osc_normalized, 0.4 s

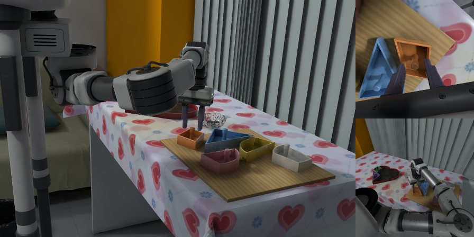R 593 2 70, 0 0 -100, -85 52 0, 37. Base. Camera 284 -1081 456, 22 92 -31, 97 -22 4

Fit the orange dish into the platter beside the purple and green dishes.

[-0.002, 0.003, -0.076, 0.000, 0.000, 0.000, 0.86, 0.000, 0.000, 0.000]
